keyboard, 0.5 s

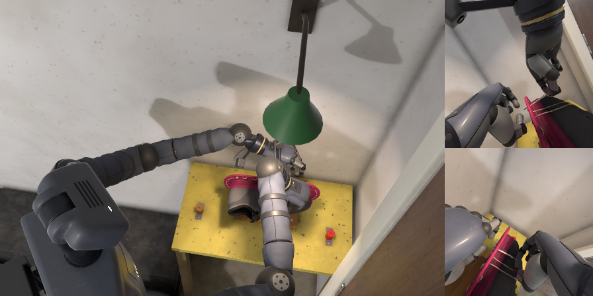R 228 1260 650, -8 99 11, 98 10 -16, 0, tips 17 39 107, 19 50 108, 7 44 68, -10 41 61, -22 40 56. L 246 1261 730, 50 82 -29, -81 55 17, 5, tips 18 -33 106, 18 -61 108, 7 -44 74, -10 -40 66, -22 -39 59. Base. Camera 1487, 1 83 55, 100 -1 0

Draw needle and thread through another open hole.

R> a11 r42 s57 i6 l1 L> d5 r7 s1 i3 q3 x1
